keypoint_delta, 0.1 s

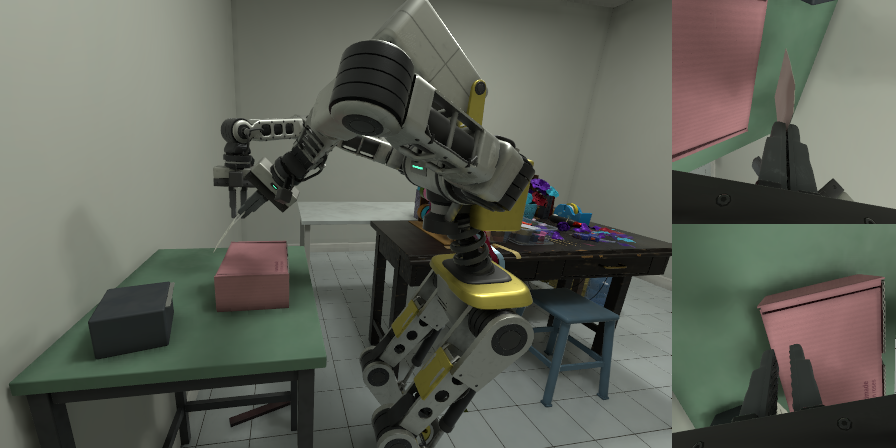R -250 194 785, -3 100 -1, 99 3 17, 13. L -202 162 683, -72 67 19, -69 -71 -15, 0. Base. Camera 1169, 1 26 96, 100 -4 0

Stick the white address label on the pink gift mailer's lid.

R500500500 L517503528505503508499497506 B500500500
